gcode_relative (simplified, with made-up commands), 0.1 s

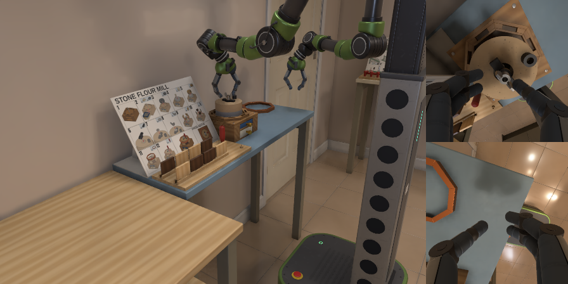R 436 -358 962, 0 0 -100, -93 -38 0, 26, tips 0 -22 146, 12 20 147, -12 21 147. L 563 68 1006, 0 0 -100, -64 -77 0, 43, tips 0 32 146, 12 -28 147, -12 -28 146. Base. Camera -306 1272 1387, 57 -73 -38, -79 -61 -3

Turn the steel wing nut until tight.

T1 G91 G1 X0.0 Y0.0 Z0.0 A0.0 B0.0 C0.0 S25.8
T2 G91 G1 X2.4 Y5.4 Z0.2 A0.0 B0.0 C0.0 S41.7
